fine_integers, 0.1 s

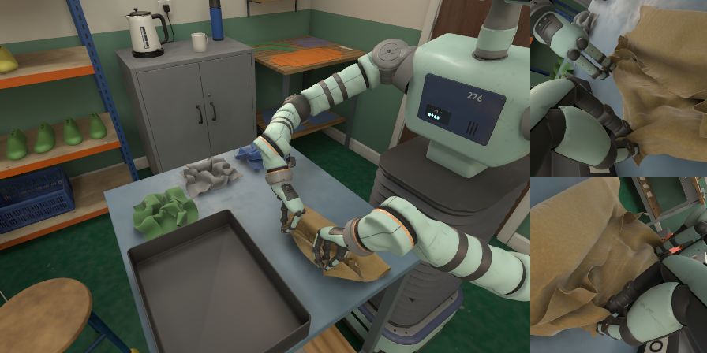R 562 -67 40, 23 2 -97, -9 100 0, 0, tips 13 30 105, 18 41 105, 2 38 105. L 566 71 62, 23 2 -97, -8 100 0, 0, tips 12 -31 105, 18 -40 105, 3 -37 105. Base. Camera 867 332 576, -41 -68 -60, -85 53 -1
56239,-6744,3981,-1298,29035,175,0,1284,2951,10504,1808,4084,10511,227,3804,10483,56579,7065,6194,-1205,29044,132,0,1222,-3079,10461,1765,-3957,10466,287,-3746,10525,0,0,0

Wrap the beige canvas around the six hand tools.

55653,-6832,4657,-1630,28151,286,0,1548,5251,9598,1585,2643,9853,466,3168,10111,55692,6874,7371,-1536,28161,247,0,1518,-5216,9581,1576,-2721,9844,438,-3107,10159,17,-3,0
